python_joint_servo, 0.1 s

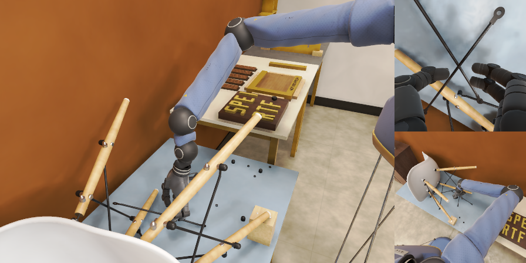R joints 73 48 -106 101 -52 -26 24, 735 -289 66, 24 3 -97, -37 93 -6, 40, tips 0 -32 159, 15 31 160, -15 30 160. Torso joints 749. Base. Camera 686 528 889, -5 -86 -51, -100 6 0
arm.servo_j([1.276, 0.843, -1.854, 1.767, -0.911, -0.449, 0.421])
arm.gripper.move(0.040)
arm.move_thumb(0.000, -0.032, 0.159)
arm.move_index(0.015, 0.031, 0.160)
arm.move_middle(-0.015, 0.030, 0.160)
torso.move(0.749)
base.move(0.000, 0.000, 0.000)

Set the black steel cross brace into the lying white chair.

arm.servo_j([1.260, 0.833, -1.863, 1.740, -0.878, -0.453, 0.398])
arm.move_middle(-0.015, 0.031, 0.160)
